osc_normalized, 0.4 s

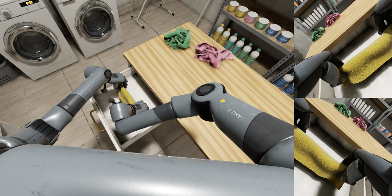R 409 74 748, 0 0 -100, 68 -74 0, 9, tips 17 37 122, 25 62 124, 6 64 125, -14 58 121. L 560 204 747, 0 0 -100, -60 80 0, 8, tips 16 -38 122, 25 -62 125, 6 -63 125, -13 -57 121. Base. Head 5 62. Camera 114 5 1481, 47 4 -88, 9 -100 0

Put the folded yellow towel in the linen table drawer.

[0.000, 0.000, -0.059, 0.000, 0.000, 0.000, 1.00, 0.000, 0.000, 0.000, 0.000, 0.000, 0.000, 0.000, 0.000, 0.000, 0.000, 0.000, 0.000, -0.001, 0.003, -0.056, 0.000, 0.000, 0.000, 1.00, 0.000, 0.000, 0.000, 0.000, 0.000, 0.000, 0.000, 0.000, 0.000, 0.000, 0.000, 0.000, 0.000, 0.000, 0.000, 0.000, 0.000]
